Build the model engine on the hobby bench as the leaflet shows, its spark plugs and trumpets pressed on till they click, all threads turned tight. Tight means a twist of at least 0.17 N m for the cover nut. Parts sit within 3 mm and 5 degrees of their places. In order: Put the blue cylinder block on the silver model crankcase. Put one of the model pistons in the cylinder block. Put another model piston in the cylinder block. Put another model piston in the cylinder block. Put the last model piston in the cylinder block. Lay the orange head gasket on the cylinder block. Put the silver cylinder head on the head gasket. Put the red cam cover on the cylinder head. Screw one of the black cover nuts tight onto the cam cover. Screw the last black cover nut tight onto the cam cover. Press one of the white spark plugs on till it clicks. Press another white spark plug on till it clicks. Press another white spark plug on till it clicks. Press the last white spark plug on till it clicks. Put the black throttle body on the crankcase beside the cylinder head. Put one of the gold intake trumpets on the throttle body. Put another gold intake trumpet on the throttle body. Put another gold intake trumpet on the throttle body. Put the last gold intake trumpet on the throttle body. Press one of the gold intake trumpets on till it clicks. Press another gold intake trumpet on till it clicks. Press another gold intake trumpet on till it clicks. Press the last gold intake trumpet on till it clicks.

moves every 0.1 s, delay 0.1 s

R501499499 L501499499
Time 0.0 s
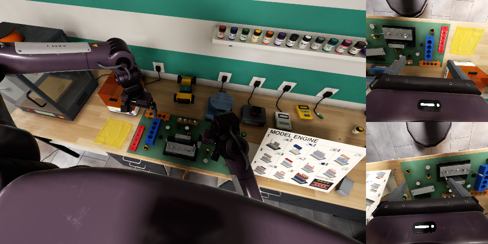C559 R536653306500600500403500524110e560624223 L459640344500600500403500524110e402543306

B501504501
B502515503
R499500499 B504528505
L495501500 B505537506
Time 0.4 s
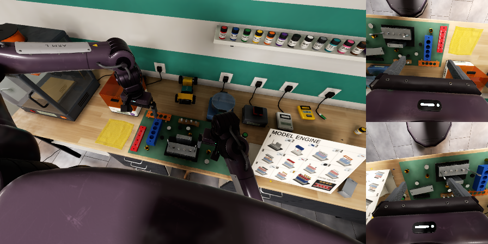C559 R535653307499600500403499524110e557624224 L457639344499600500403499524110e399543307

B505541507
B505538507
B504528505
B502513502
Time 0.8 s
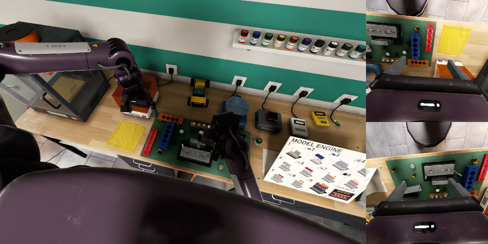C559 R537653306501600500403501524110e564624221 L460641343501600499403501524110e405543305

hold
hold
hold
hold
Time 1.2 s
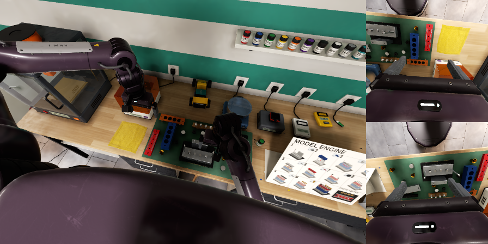C559 R536653306500600500403500524110e559624223 L459639344500600500403500524110e400543307

hold
hold
hold
hold
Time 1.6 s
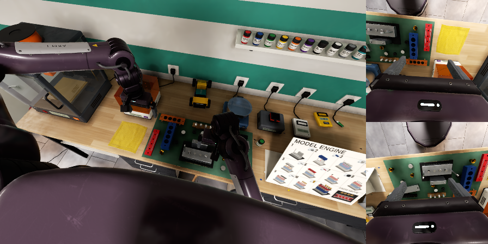C559 R537653306500600500403500524110e561624222 L459640344501600500403501524110e402543306

hold
hold
R499499500
R498498503502499499500
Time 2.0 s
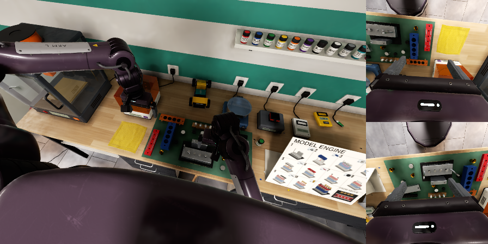C559 R536653307500600500403500524110e560624223 L458640344500600500403500524110e401543306

R498497507505498499500 L499500499
R499495512507497499500
R498493517509496499500
R496491521512494498500
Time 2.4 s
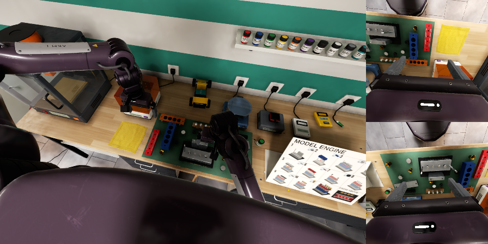C559 R535651312502600510402500520110e563624225 L458640344500600500403500524110e402543306

R492488525515493498500
R489485528517491499500
R486482529518489499500
R482480529520488499500
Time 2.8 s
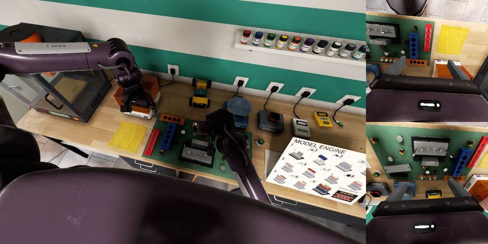C559 R530645324501594534400499506110e569623230 L458640344500600500403500524110e401543306

R477478529521486500500
R472476526521484501500
R467474521521482502500e522492517
R463475514521479503500e525490518
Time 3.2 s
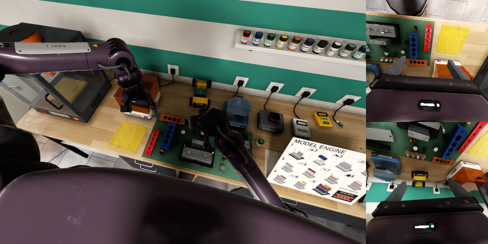C559 R518635336490579560402501482110e579620238 L458640344500600500403500524110e401543306

R460478506520477503500e526488517
R458482498517475504500e525486516
R458486488514473505500e526483516
R460492477511471505500e528481516
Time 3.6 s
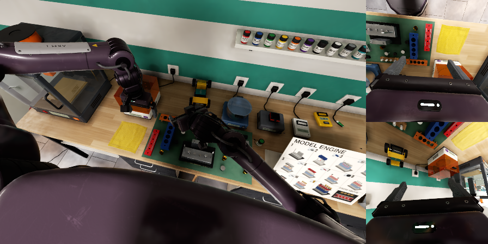C559 R500628336461561569414505448110e591614245 L458640344500600500403500524110e401543306

R465499467508470504500e529477516
R473505461505469502500e530472518
R485508464503470498500e527469522
R498507475503475494500e522467526
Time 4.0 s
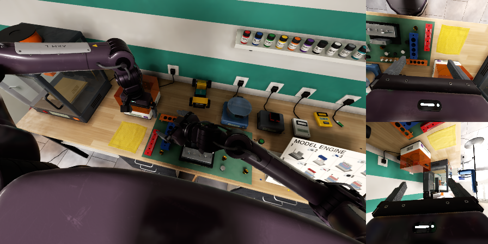C559 R488629322433554550445509417110e603602253 L458640344500600500403500524110e401543306

R508505486503480490500e518465528
R516505491503482487500e515463526
R523506494502484486500e514461523
R529507495500486486500e513459520
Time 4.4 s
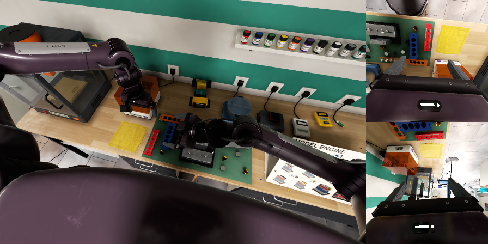C559 R494632318432565534472520406110e611586263 L458640344500600500403500524110e401543306

R536507497499487485500e511459517
R541505498498489484500e511459513
R545502500498492484500e509459510
R549499501497494484500e508458507
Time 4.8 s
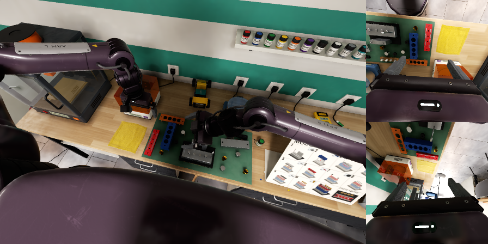C559 R511634318444580522493522403110e616569269 L458640344500600500403500524110e401543306

R551496501496496484500e507459504
R552493501495498485500e506461501
R553490501495500486500e506462498
R552486501495501486500e505466496
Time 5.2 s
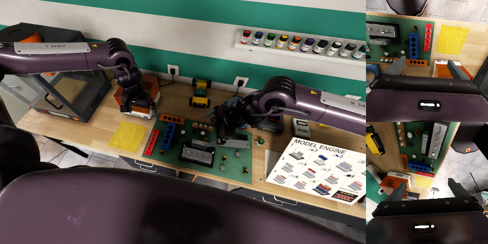C559 R534631319463592515501516401110e620551268 L458640343500600500403500524110e401543306

R551483500495502487500e502467495
R548482498495504488500e501468494
R546480497495505490500e502471491
R542479496496506491500e501473490
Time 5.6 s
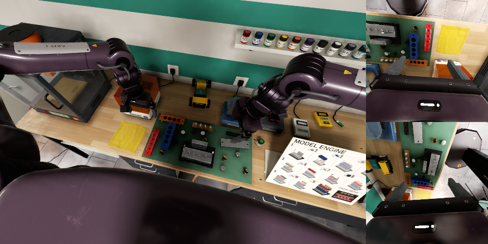C559 R555624319480598509498509400110e622537263 L458640343500600500403500524110e401543306

R539479494496506491500e501476490
R535479493496506492500e500480491
R531479493496506494500e500482491
R527481492497506495500e499485492
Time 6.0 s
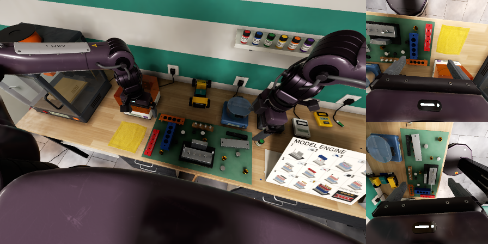C559 R571615316492600505489504401110e623528258 L458640344500600500403500524110e401543306

R524482492497506495500e500487492
R520484492498506496500e498487493
R516486493498505497500e498488494
R514488494498504498500e498491496
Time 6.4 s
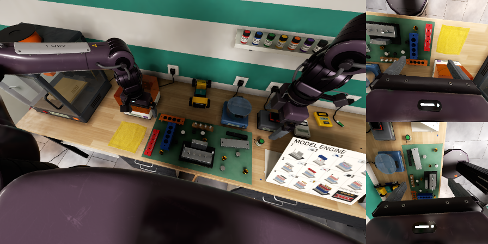C559 R580607314498600502480501402110e623522253 L458640344500600500403500524110e401543306

R511490495498504498500e499494498
R508493496e499496499
R505495496500501499500e499497499
R502497497
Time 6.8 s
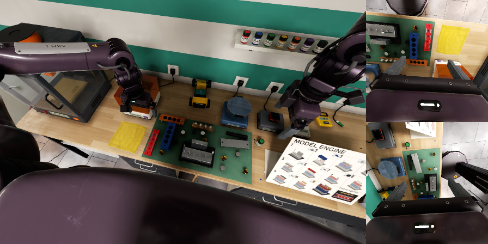C559 R583604312500600500476500403110e623520251 L458640344500600500403500524110e401543306

hold
hold
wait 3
R499499498
hold
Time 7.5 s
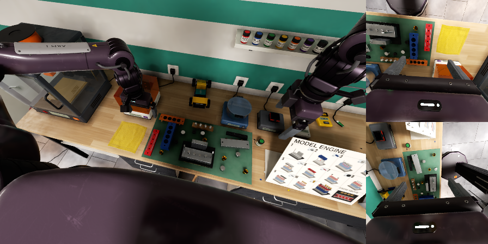C559 R583604312500600500476500403110e623520251 L458640344500600500403500524110e401543306

R500499498
hold
hold
L505495496500507500460
L512488493500515500500
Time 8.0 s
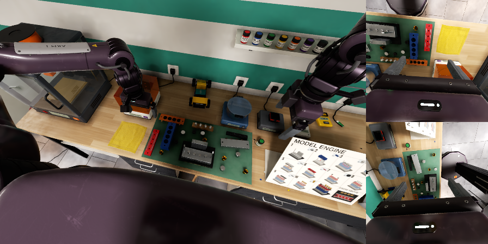C559 R583604312500600500476500403110e623520251 L459639343500600500404500528110e401543306

L522478489500527500500
L530469485500537500500e516482510
L534461482500542500500e521470510
L535457481500544500500e525459507
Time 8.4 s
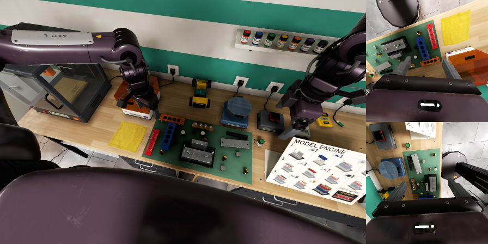C559 R583604312500600500476500403110e623520251 L471627338500600500430500571070e407535309

L534455481500545500500e527461505
L534457482500544500500e528462502
L533464483500543500500e529464500
L530473484500541500500e528472500
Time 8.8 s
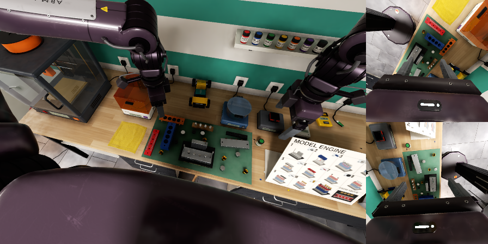C559 R583604312500600500476500403110e623520251 L486609330500600500491500600070e418517309

L523483487500531500500
L515491492500519500500
L506496496500509500500
hold
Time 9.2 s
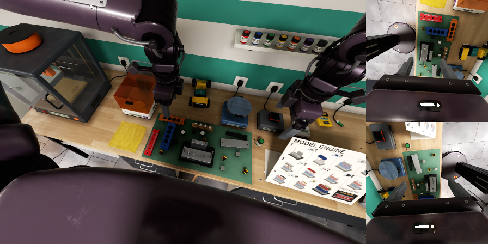C559 R583604312500600500476500403110e622520251 L493604327499600501524500597070e424512310

hold
hold
hold
hold
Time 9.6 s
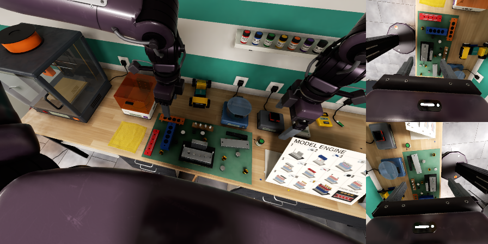C559 R583604312500600500476500403110e623520251 L493604327500600500524500597070e424512310

hold
L499499498
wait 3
R499501499 L499501499
R499504499e498504503 L499504499e501505501
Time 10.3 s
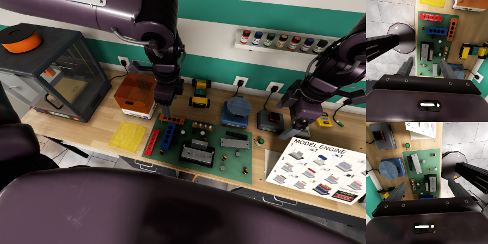C559 R583604312500600500476500403110e623520251 L493604327500600500524500597070e424512310

R499508499e498508503 L499508499e501510501
R499512498e499513503 L499512499e501514501
R499516499e499517503 L499516499e501517501
R500520499e499520503 L499521499e501520501
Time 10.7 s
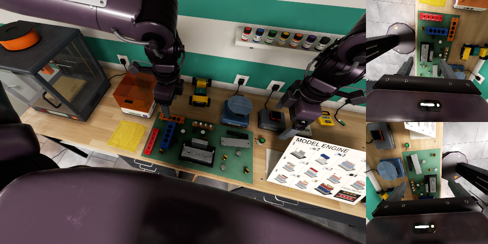C559 R583605312500600500476500403110e623520251 L493604327500600500524500597070e423513310

R500523499e499522504 L499524499e502523502
R499524498e499522504 L500524499e502523502
R499523498e499522503 L500523499e502522502
R499520499e499521503 L499521498e501521501
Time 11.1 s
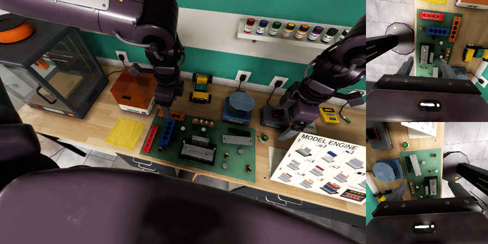C559 R583606312500600500476500403110e623521251 L493606327500600500524500597070e424513310

R499518499e499520503 L499518498e500520500
R499518499e498520503 L499518499e500520500
R499519499e499521503 L499519499e501521501
R500519499e499520503 L499519499e501521501
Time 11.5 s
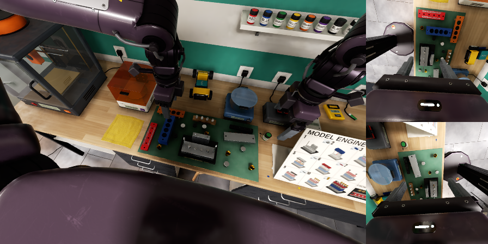C559 R583606312500600500476500403110e623521252 L493606327500600500524500597070e424513310

R500520499e499520503 L499520499e501521501
R499519499e499520503 L499520499e501521501
R499518498e499519502 L499519499e501520500
R499519498e499520502 L500519499e501520500
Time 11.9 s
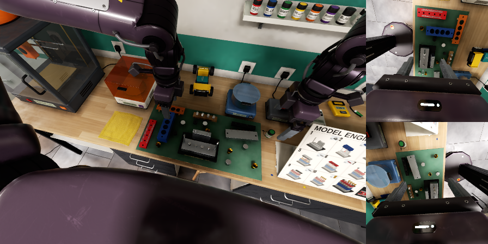C559 R583606312500600500476500403110e623521251 L493606327500600500524500597070e424513310

R499521499e499521503 L500521498e501522501
R499520499e499521503 L499520499e501521501
R500520499e499520503 L499520499e501521501
R500520499e499520503 L499520499e501521501
